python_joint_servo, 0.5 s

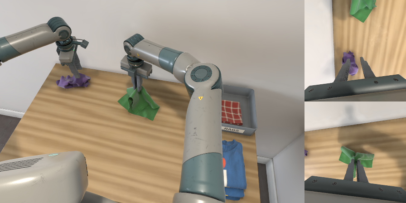R joints 96 -1 -110 62 -76 75 73, 695 73 123, 2 0 -100, -20 -98 0, 10. L joints 89 49 -90 87 86 -85 -37, 689 366 153, 9 1 -100, -96 -25 -9, 40. Torso joints 714. Base. Camera 55 -149 961, 57 13 -81, 26 -97 2
right.servo_j([1.674, -0.023, -1.916, 1.084, -1.328, 1.305, 1.266])
right.gripper.move(0.010)
left.servo_j([1.548, 0.860, -1.573, 1.518, 1.495, -1.482, -0.654])
left.gripper.move(0.040)
torso.move(0.714)
base.move(0.000, 0.000, 0.000)

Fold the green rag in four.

right.servo_j([1.741, 0.087, -1.898, 1.194, -1.321, 1.327, 1.203])
right.gripper.move(0.005)
left.servo_j([1.549, 0.860, -1.573, 1.519, 1.495, -1.483, -0.653])
left.gripper.move(0.041)
